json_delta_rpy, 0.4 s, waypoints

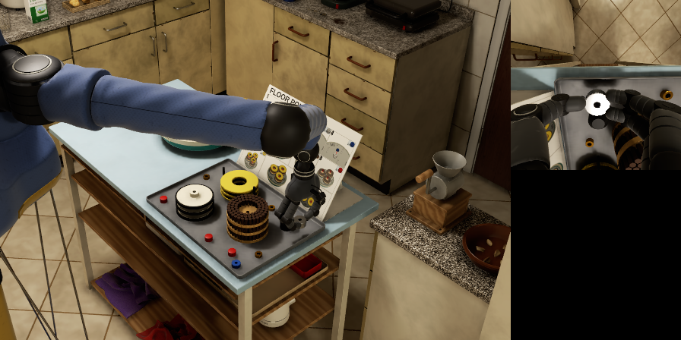R 584 -679 58, 0 1 -100, -91 41 0, 29, tips 0 -27 158, 15 24 159, -15 26 160. Base. Camera -885 -1337 1393, 71 40 -58, 49 -87 1

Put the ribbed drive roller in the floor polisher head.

{"arm": {"position": {"x": 22.2, "y": 38.7, "z": 63.6}, "rotation": {"roll": -0.7, "pitch": 0.7, "yaw": -0.1}, "grip": 0.09, "thumb": {"thumb_x": 0.0, "thumb_y": 6.5, "thumb_z": -2.0}, "index": {"index_x": 0.0, "index_y": -3.4, "index_z": -1.0}, "middle": {"middle_x": 0.0, "middle_y": -5.4, "middle_z": -2.0}}, "base": {"forward": 0.0, "left": -0.1, "turn_left": 0.0}}
